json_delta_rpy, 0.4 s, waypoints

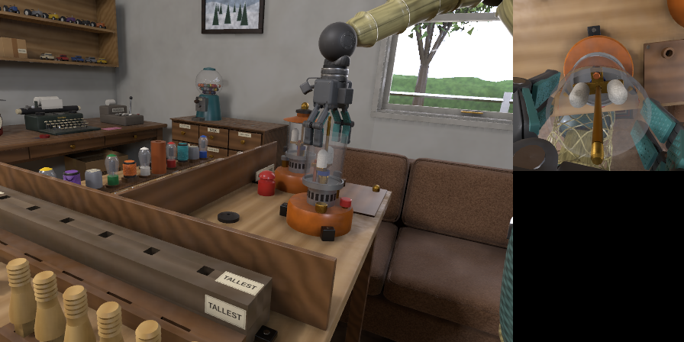R 597 -35 215, -1 0 -100, -14 -99 0, 94. Camera 170 702 358, 64 -72 -27, -73 -68 5

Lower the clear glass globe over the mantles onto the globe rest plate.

{"arm": {"position": {"x": 0.6, "y": 1.1, "z": 8.8}, "rotation": {"roll": -0.1, "pitch": 0.4, "yaw": 0.4}, "grip": 0.82}}
